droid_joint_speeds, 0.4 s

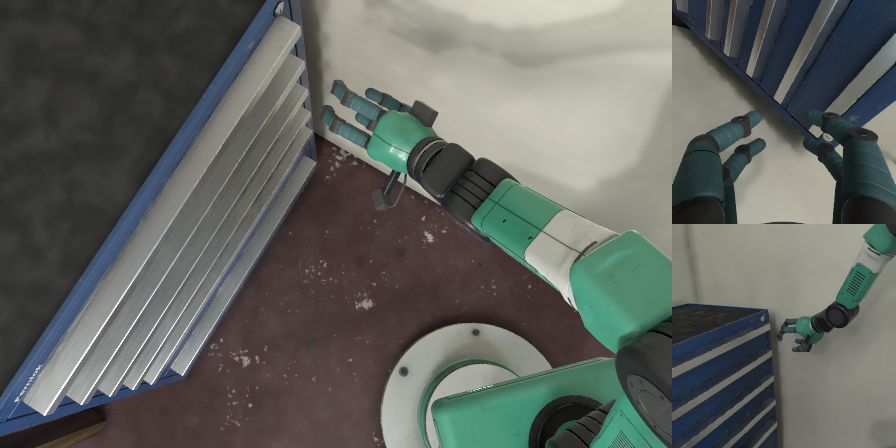R joints -16 17 128 -23 -26 -22, 588 199 162, 76 40 -51, 8 72 69, 47, tips 18 -32 147, 18 31 146, -18 31 146, -18 -31 146. Torso joints 592. Camera 298 293 964, 17 -4 -99, -24 -97 0

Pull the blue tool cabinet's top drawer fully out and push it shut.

[0.08, 0.21, 0.03, -0.21, -0.73, 0.54, 0.61, 0.000, 0.000, 0.000, 0.000, 0.000, 0.000, 0.000, 0.000, 0.000, 0.000, 0.000, 0.000, 0.000]
